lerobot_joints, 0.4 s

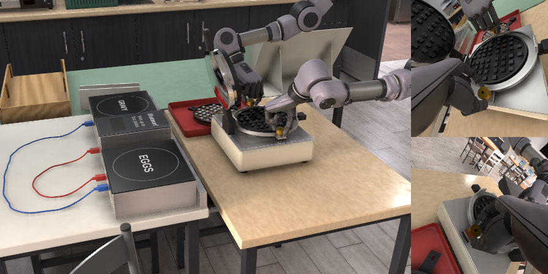R joints 32 5 48 -146 101 53, 485 -135 130, 1 0 -100, -55 83 0, 14, tips 14 26 124, 22 67 125, 5 43 71, -11 40 63, -27 38 58. L joints 8 3 82 -146 70 121, 476 101 129, -1 1 -100, -60 80 1, 13, tips 14 -28 124, 22 -68 125, 5 -43 71, -11 -40 63, -27 -37 57. Torso joints 635. Base. Camera 1026 1271 747, -23 -86 -45, -96 26 0
{"right_j1.pos": 31.8, "right_j2.pos": 4.6, "right_j3.pos": 47.5, "right_j4.pos": -146.4, "right_j5.pos": 101.4, "right_j6.pos": 53.2, "right_grip.pos": 15, "right_thumb_x.pos": 13.9, "right_thumb_y.pos": 25.8, "right_thumb_z.pos": 124.1, "right_index_x.pos": 22.3, "right_index_y.pos": 67.1, "right_index_z.pos": 125.4, "right_middle_x.pos": 5.0, "right_middle_y.pos": 43.1, "right_middle_z.pos": 71.1, "right_ring_x.pos": -11.3, "right_ring_y.pos": 39.9, "right_ring_z.pos": 63.1, "right_little_x.pos": -27.1, "right_little_y.pos": 37.7, "right_little_z.pos": 57.5, "left_j1.pos": 8.1, "left_j2.pos": 3.1, "left_j3.pos": 82.3, "left_j4.pos": -146.3, "left_j5.pos": 70.0, "left_j6.pos": 121.2, "left_grip.pos": 13, "left_thumb_x.pos": 13.6, "left_thumb_y.pos": -27.9, "left_thumb_z.pos": 124.4, "left_index_x.pos": 22.4, "left_index_y.pos": -68.1, "left_index_z.pos": 125.1, "left_middle_x.pos": 5.0, "left_middle_y.pos": -43.3, "left_middle_z.pos": 70.6, "left_ring_x.pos": -11.3, "left_ring_y.pos": -39.7, "left_ring_z.pos": 62.6, "left_little_x.pos": -27.0, "left_little_y.pos": -37.3, "left_little_z.pos": 56.9, "t1.pos": 634.7, "forward.pos": 0.0, "left.pos": 0.0, "turn_left.pos": 0.0}

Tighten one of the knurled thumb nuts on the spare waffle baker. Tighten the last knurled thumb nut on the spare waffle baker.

{"right_j1.pos": 37.3, "right_j2.pos": 2.2, "right_j3.pos": 39.8, "right_j4.pos": -155.8, "right_j5.pos": 106.7, "right_j6.pos": 38.3, "right_grip.pos": 0, "right_thumb_x.pos": 15.6, "right_thumb_y.pos": 36.3, "right_thumb_z.pos": 121.7, "right_index_x.pos": 21.1, "right_index_y.pos": 56.6, "right_index_z.pos": 122.2, "right_middle_x.pos": 5.0, "right_middle_y.pos": 43.4, "right_middle_z.pos": 72.2, "right_ring_x.pos": -11.4, "right_ring_y.pos": 40.2, "right_ring_z.pos": 64.5, "right_little_x.pos": -27.1, "right_little_y.pos": 37.9, "right_little_z.pos": 57.6, "left_j1.pos": 3.7, "left_j2.pos": 1.3, "left_j3.pos": 89.0, "left_j4.pos": -155.0, "left_j5.pos": 63.5, "left_j6.pos": 138.5, "left_grip.pos": 0, "left_thumb_x.pos": 16.8, "left_thumb_y.pos": -50.3, "left_thumb_z.pos": 117.3, "left_index_x.pos": 20.3, "left_index_y.pos": -47.2, "left_index_z.pos": 118.3, "left_middle_x.pos": 5.0, "left_middle_y.pos": -43.3, "left_middle_z.pos": 70.4, "left_ring_x.pos": -11.3, "left_ring_y.pos": -40.1, "left_ring_z.pos": 62.4, "left_little_x.pos": -27.0, "left_little_y.pos": -37.7, "left_little_z.pos": 56.1, "t1.pos": 634.7, "forward.pos": 0.0, "left.pos": -0.1, "turn_left.pos": 0.0}
